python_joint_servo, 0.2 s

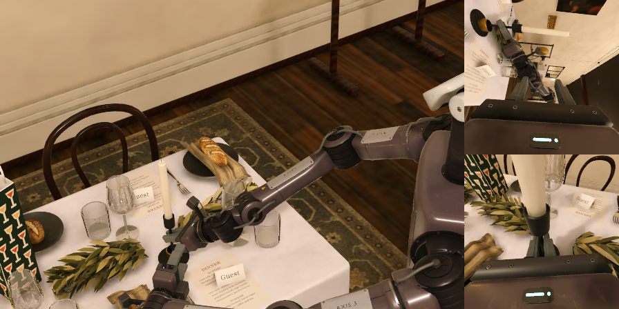R joints 62 24 -89 59 -3 -46 -84, 769 -170 83, 85 -18 -50, -20 -98 0, 8. L joints 72 21 -77 32 -53 75 -66, 651 54 248, -2 -100 0, 0 0 100, 55. Torso joints 712. Camera 167 1228 1540, 22 -75 -62, -97 -24 -5
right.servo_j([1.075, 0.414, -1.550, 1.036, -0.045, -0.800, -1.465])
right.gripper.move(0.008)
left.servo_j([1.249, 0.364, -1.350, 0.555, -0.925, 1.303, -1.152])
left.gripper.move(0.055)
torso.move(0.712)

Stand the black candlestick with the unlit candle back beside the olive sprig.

right.servo_j([1.073, 0.412, -1.556, 1.035, -0.040, -0.800, -1.466])
right.gripper.move(0.022)
left.servo_j([1.249, 0.364, -1.350, 0.555, -0.925, 1.304, -1.151])
